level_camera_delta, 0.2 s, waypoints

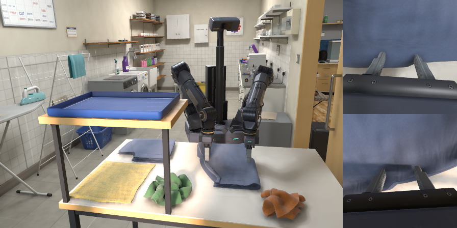R 171 590 1312, 0 100 0, -23 0 -97, 61. L 370 587 1269, 0 100 1, 23 0 97, 61. Base. Camera 1415, -1 27 96, 100 3 0

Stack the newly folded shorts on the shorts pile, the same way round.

R499509500500500500500 L500511499499500500497 B500500500
